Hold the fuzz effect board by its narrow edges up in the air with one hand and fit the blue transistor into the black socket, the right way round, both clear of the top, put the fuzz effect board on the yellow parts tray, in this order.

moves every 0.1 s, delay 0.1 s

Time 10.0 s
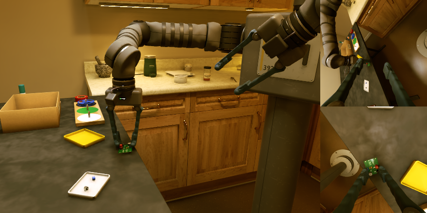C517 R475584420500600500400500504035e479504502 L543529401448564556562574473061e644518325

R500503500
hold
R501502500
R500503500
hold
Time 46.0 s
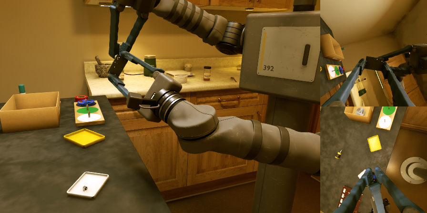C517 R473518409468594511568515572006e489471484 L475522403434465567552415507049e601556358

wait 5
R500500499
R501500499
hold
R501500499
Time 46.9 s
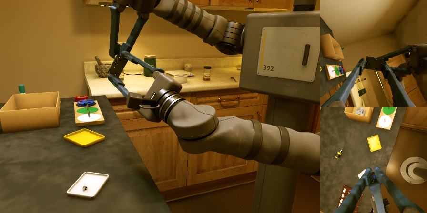C517 R473518409468594511568515572006e489471484 L475522403434465567552415507049e601556358

R501501498
R502501498
hold
hold
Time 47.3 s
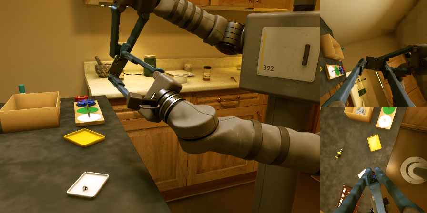C517 R474518409468594511568515572006e489471483 L475522402434465567552415507049e601556358

R501501499
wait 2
R502501499
R502501498
R503501498
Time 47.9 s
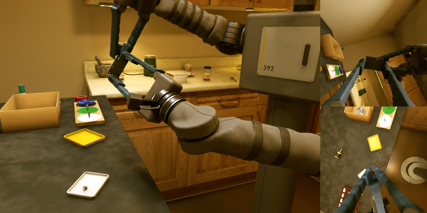C517 R474518408467594511568515572006e489471483 L475523402434465567552415506049e601556358

R503501497
R503502497
R504502497
hold
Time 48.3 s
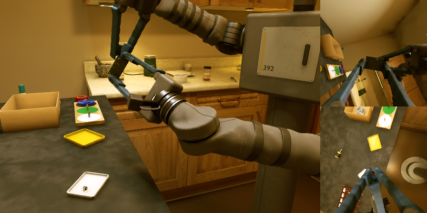C517 R474519408467594511568515572006e489471483 L476523402434465567552415506049e602556358

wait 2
R501501500
R500500501
R498499503
R498499503
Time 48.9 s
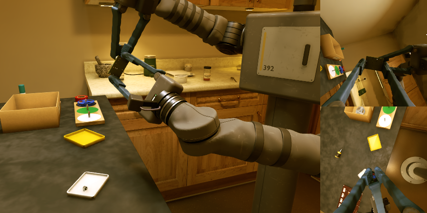C517 R474519408467594511568515572006e489471483 L476523402434465567552415506049e602556358

R498500503
R498500502
hold
hold
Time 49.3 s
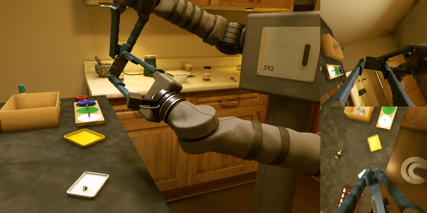C517 R473518409468594511568515572006e489471484 L475522403434465567552415506049e601556358

R500500500
R501500499
hold
R502501498
R502501498
R502502498
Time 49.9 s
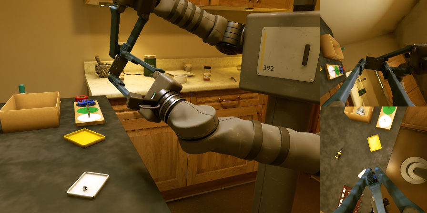C517 R474518409467594511568515572006e489471483 L475522402434465567552415506049e601556358

R502501498
hold
hold
hold
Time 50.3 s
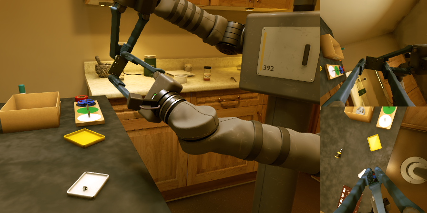C517 R474519408467594511568515572006e489471483 L475522402434465567552415506049e601556358

R502501499
R502501498
R503502497
R503502497
R504502497
R504502497
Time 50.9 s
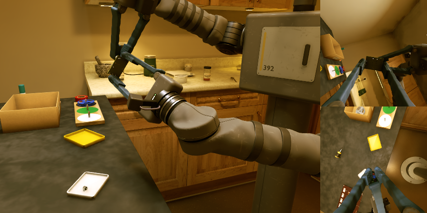C517 R474519408467594511568515572006e489472483 L476523402434465567552415506049e601556358

hold
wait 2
R502501497
R502500497
hold
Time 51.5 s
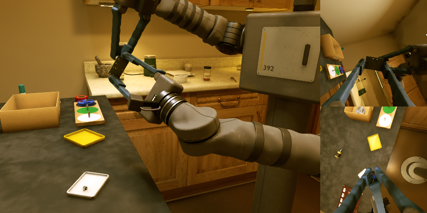C517 R474519407467594511568515572006e489472482 L476523402434465567552415506049e602556358

R503499498
R504500499
hold
R504502500
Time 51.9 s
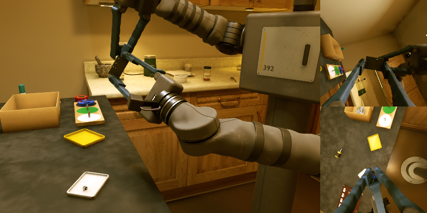C517 R474519407467594511568515572006e489471482 L476523402434464567552415506049e602556358

hold
R503503499
R502503498
hold
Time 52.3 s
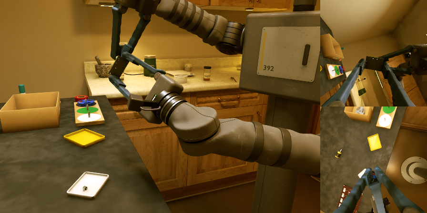C517 R474519408467594511568515572006e489472482 L476523402435465567552415506049e602556358

R501502497
R502501497
R503500498
hold
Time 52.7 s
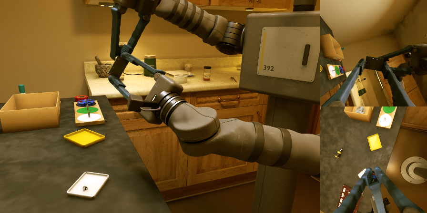C517 R474519407467594511568515572006e489472482 L476523402434465566552415506049e602556358

hold
hold
R503501498499499500500
R502501498498499501500
R502501498497499502500
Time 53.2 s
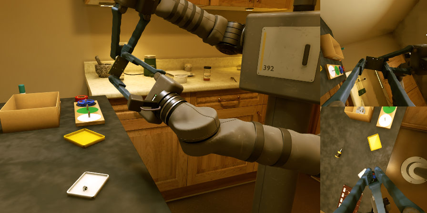C517 R474519407467594511568516572006e489472483 L476523402434464567552415506049e602556358

R502501499497498503500
R502501499497498503500
R502500499497498503500
R501500498497498503500
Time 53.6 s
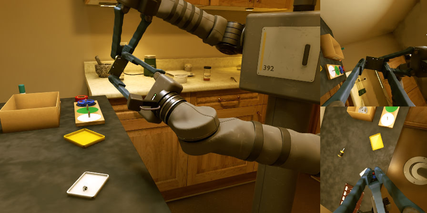C517 R475519407463593507566521572006e488473485 L476523402434465567552415506049e601556358

hold
R501500499498499502500
hold
hold
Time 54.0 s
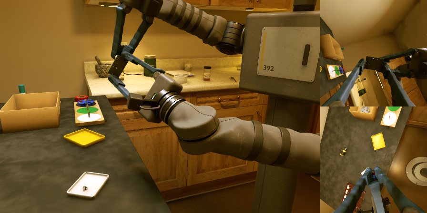C517 R475519407461592505565524573006e488473485 L475522402434465566552415506049e601556358

hold
R499500501
R498499502
hold
hold
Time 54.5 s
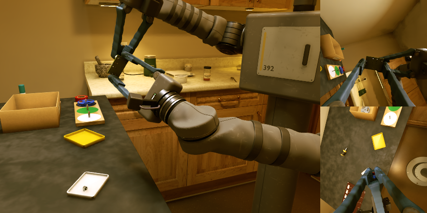C517 R474519407461592504564524573006e488473486 L475522402434465566552415507049e601556358

hold
R500500500500500500510
R500500500500500500505
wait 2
R499500501
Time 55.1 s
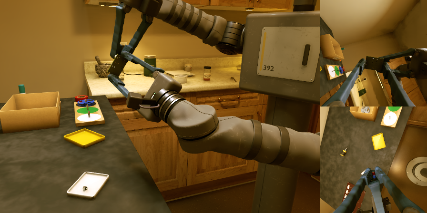C517 R474519408461592504564524573014e488473486 L475522403434465566552415507049e601556358

R498499502
R496498504
R494496507
R492496508
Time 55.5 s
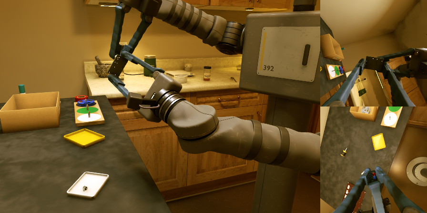C517 R474519408461592504564524573012e488473487 L475522403434465567552415507049e601556358

R494497507
hold
hold
hold
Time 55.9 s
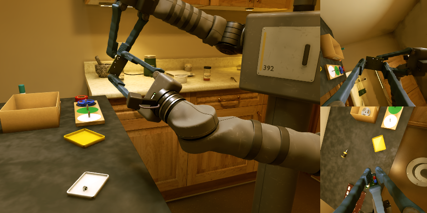C517 R472518410461592504564524573012e487473489 L475522403434465567552415507049e601556358

R497499502496497494532
R494498504491494486500
R494499503484490477500
R497500500479487470500
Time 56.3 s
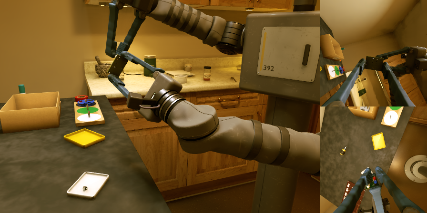C517 R470517411473596495563522574012e485477495 L475522403434465567552415507049e601556358

R500501496475485467500
R501501495472484467500
R501500494470484467500
R501499494469485468500
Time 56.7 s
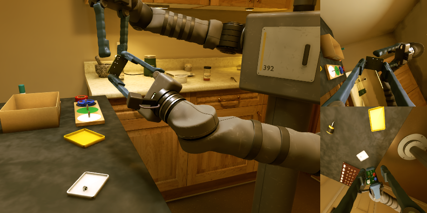C517 R471518410507595470558520579044e481488503 L475522403434465566552415507049e601556358

R501498494468486469500
R501498493466487470500
R503499493465488471500
R504500491466489472500
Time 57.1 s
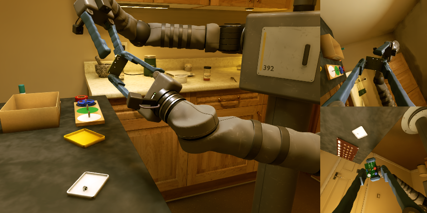C517 R472517408545570444554529579044e479504510 L475522403434465567552415507049e601556358

R506501489472492478500
R509503487480495484500
R511504487488497491500
R511505488
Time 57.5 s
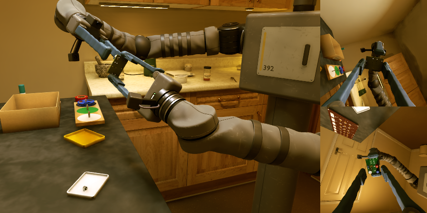C517 R474518404563538433555539574044e480519511 L475522403434465567552415507049e601556358

R508504492
hold
hold
hold
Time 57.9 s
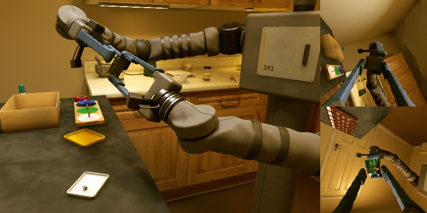C517 R476519402565535432555540573044e480522510 L475522403434465567552415507049e601556358

R500501500500500500483
R501501499
hold
hold
hold
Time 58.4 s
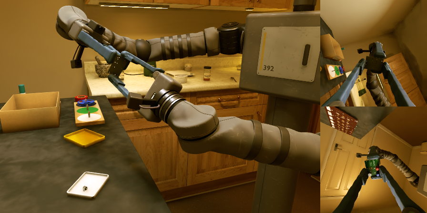C517 R476519402565535432555540573033e481522510 L475522402434465566552415506049e601556358

hold
R500500500500500499492
hold
hold
hold
L500500501500500500513
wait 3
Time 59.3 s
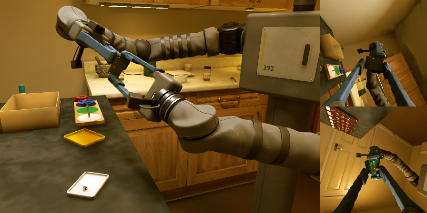C517 R476519402565534432555539573033e481522510 L475522403434465567552415506059e601556358

hold
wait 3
R494497507 L501501498
R486496515500500502500 L503501497
R476505524503497512500 L504502495
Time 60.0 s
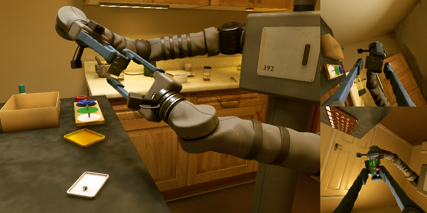C517 R475519402565534432556539573033e481522510 L475522403434465566552415506062e601556358

R469518530506494522500 L505502495
R467531532509490532500 L506503493
R467539532510488536500 L507504492
R469543531512485538500 L508505491
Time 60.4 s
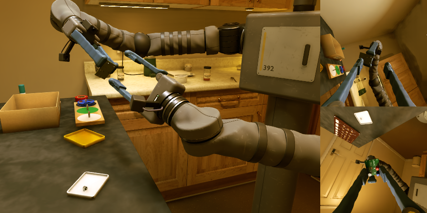C517 R466525412559553439540547579033e480516512 L477523401434465566552415506062e603557357

R469545529514483538500 L509505491
R470546528515481537500 L510505490
R470547527517479535500 L510505490
R471548528518478534500 L510505490
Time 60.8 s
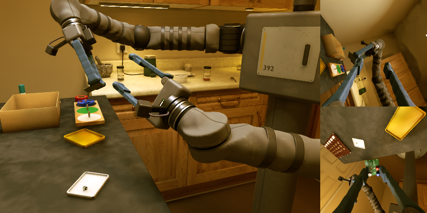C517 R456540421540581458503544590033e480509512 L480525398434465566552415506062e606558355

R471550527519477532500 L508505491
R471554528520476530500 L508504492
R472558526521477527500 L506503493
R478560521518481521500 L506503494
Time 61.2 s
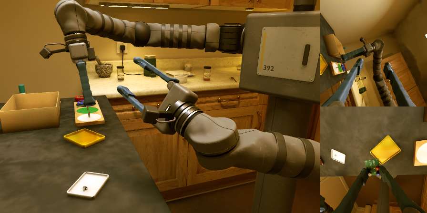C517 R446557430515598485467520592033e479505511 L483526395434465566552415506062e609559354

R485559514512487514500 L505503495
R492550507506493508500 L504503496
R497538503 L504502496
R499522501
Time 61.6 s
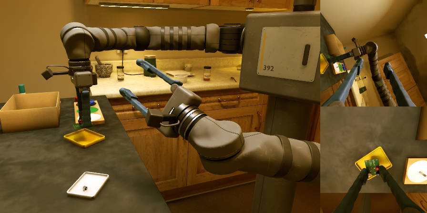C517 R441575434500600499452501588033e479509509 L484527393434465566552415506062e611559353

R500511500
hold
hold
hold
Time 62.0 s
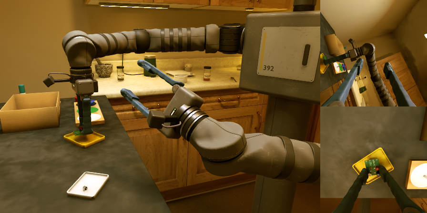C517 R441579435499600499452500588033e479512509 L485527393434465566552415506062e611559353

R500506500
R501512500
R501515500500501499500
R501513500
R500510500
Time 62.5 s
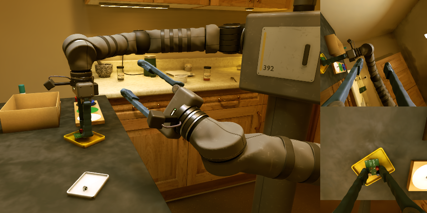C517 R441582435500600499452501588033e479513509 L485528393434465566552415506062e611559353

R500508500
hold
hold
hold
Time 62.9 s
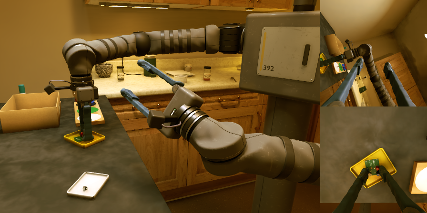C517 R441585435500600499453501588033e480514509 L485527393434465566552415506062e611559353

R500502500500500500510
R500502500500500500508
hold
hold
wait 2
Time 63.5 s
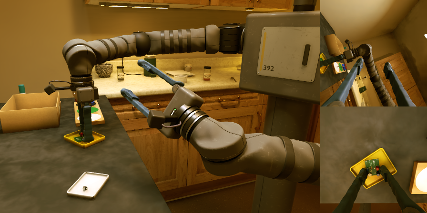C517 R441585435500600499453501588041e480514509 L485527393434465566552415506062e611559353

R500495500
R500486500
R500468500
R500449500
R500438500
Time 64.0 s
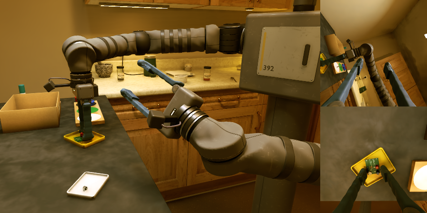C517 R441579435500600499453501588041e479511509 L485528393434465566552415506062e611559353

R500435501
R500447501
R500467500
hold
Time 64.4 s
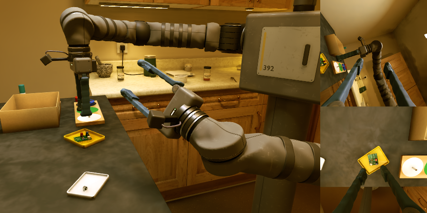C517 R441560435500600499453501588041e480502509 L485527393434465566552415506062e611559353

R500496500
hold
hold
R500500500
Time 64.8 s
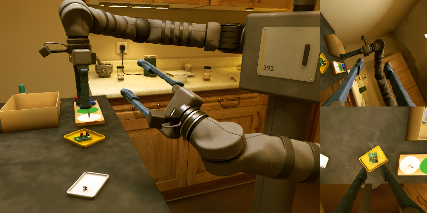C517 R441558435500600499453501588041e480501509 L485527393434465566552415506062e611559353

hold
hold
hold
hold
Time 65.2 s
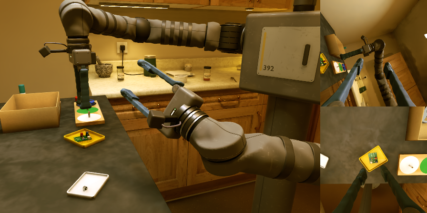C517 R441558435500600499453501588041e480501509 L485527393434465566552415506062e611559353

hold
hold
hold
hold
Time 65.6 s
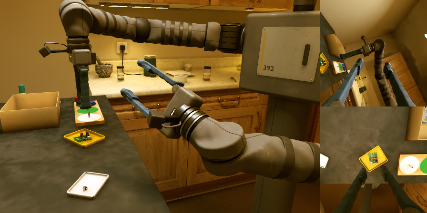C517 R441558435500600499453501588041e480501509 L485527393434465566552415506062e611559353

done
